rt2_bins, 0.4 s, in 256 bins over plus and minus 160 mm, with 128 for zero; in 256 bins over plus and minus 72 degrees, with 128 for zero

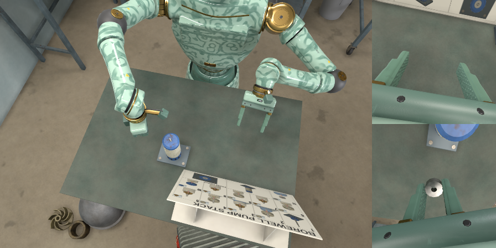R 639 -148 1007, -1 0 -100, 92 39 -1, 26. L 509 219 928, 71 -6 -70, -8 -100 0, 78. Base. Camera 926 101 1821, -38 -12 -92, -24 97 -3

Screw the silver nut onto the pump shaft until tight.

0 144 167 136 128 128 128 217 128 128 128 128 128 128 74 128 128 128
